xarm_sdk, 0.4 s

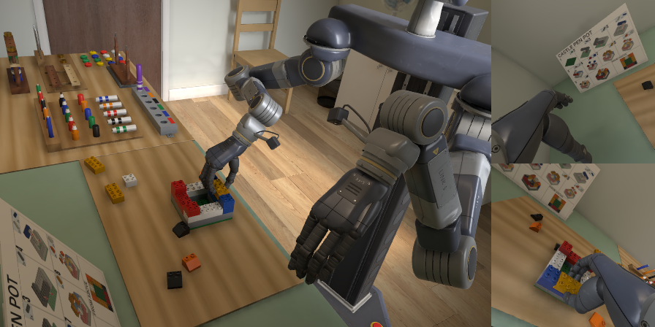R 394 -226 77, 4 2 -100, 97 -26 3, 26, tips 15 27 124, 24 68 125, 6 69 125, -10 43 56, -22 42 51. L 546 187 288, 0 0 -100, -100 0 0, 96, tips 15 12 123, 21 -106 124, 4 -106 125, -13 -107 122, -28 -104 102. Base. Camera 962 393 718, -61 -57 -55, -74 66 12
right.set_servo_cartesian([393.9, -226.4, 76.5, 178.3, -1.6, 75.2])
right.set_gripper_position(229)
right.move_thumb(15.1, 27.5, 124.1)
right.move_index(24.0, 68.1, 125.0)
right.move_middle(6.3, 68.6, 124.7)
right.move_ring(-10.0, 42.6, 55.6)
right.move_little(-21.9, 41.9, 50.9)
left.set_servo_cartesian([546.4, 187.0, 287.8, 179.9, 0.0, -90.0])
left.set_gripper_position(850)
left.move_thumb(15.0, 12.0, 123.1)
left.move_index(21.1, -105.7, 124.2)
left.move_middle(4.0, -106.2, 125.3)
left.move_ring(-12.6, -106.9, 121.5)
left.move_little(-28.2, -104.4, 102.2)
base.move(0.0, 0.0, 0.0)

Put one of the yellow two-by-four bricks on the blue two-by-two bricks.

right.set_servo_cartesian([393.7, -226.4, 75.1, 178.4, -1.6, 75.1])
right.set_gripper_position(116)
right.move_thumb(15.2, 26.6, 123.9)
right.move_index(23.7, 69.3, 125.6)
right.move_middle(6.5, 69.8, 124.8)
right.move_ring(-10.2, 42.9, 55.2)
right.move_little(-21.2, 41.0, 51.8)
left.set_servo_cartesian([546.9, 186.9, 287.6, 179.9, 0.0, -90.0])
